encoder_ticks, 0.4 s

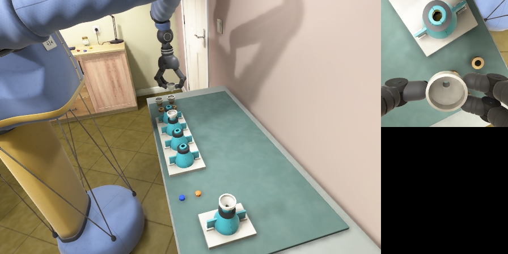R joints 103 7 -109 112 -69 5 44, 591 132 174, 1 0 -100, -87 50 -1, 38, tips 0 -30 158, 15 31 160, -15 30 159. Torso joints 764. Base. Camera 551 -953 668, 9 81 -58, 99 -16 -6
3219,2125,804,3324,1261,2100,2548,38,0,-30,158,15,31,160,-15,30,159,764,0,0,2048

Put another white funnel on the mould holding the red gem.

3242,2252,778,3420,1264,2087,2509,23,0,-26,157,15,28,159,-15,28,159,764,0,0,2048
